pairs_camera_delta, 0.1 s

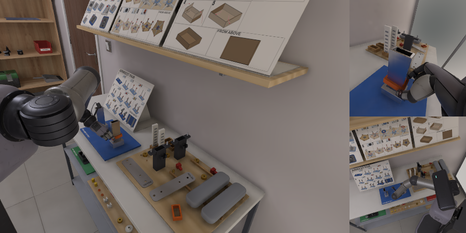R -313 102 1012, 39 58 72, 65 38 -66, 18, tips 12 17 104, 12 56 105, 6 38 53, -8 36 47. Base. Camera 655, 5 -88 -47

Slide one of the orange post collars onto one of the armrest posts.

position x=-1 y=+15 z=+8 rotation rx=+0.2 ry=-0.2 rz=+0.0 grip=-15 thumb thumb_x=+2 thumb_y=+13 thumb_z=-3 index index_x=+2 index_y=-12 index_z=-3 middle middle_x=+0 middle_y=+0 middle_z=+0 ring ring_x=+0 ring_y=+0 ring_z=+0
